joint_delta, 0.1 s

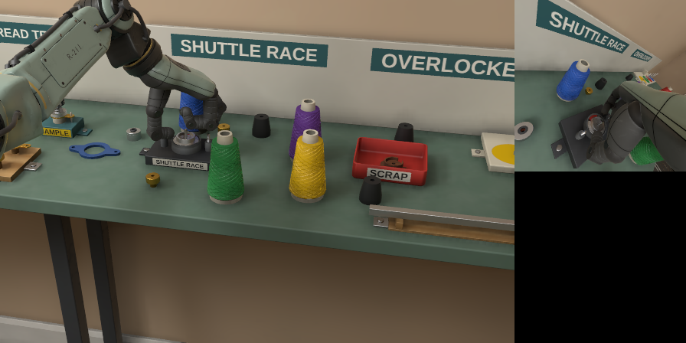R joints -15 10 91 -28 -76 51, 625 65 40, 0 0 -100, 82 -57 0, 25, tips 22 25 129, 22 87 130, 8 52 89, -13 48 79. Torso joints 687. Camera -157 -558 546, 74 45 -50, 53 -85 1

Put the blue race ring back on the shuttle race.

R500501526504478485499t500500500i500500500m500500500r500500501
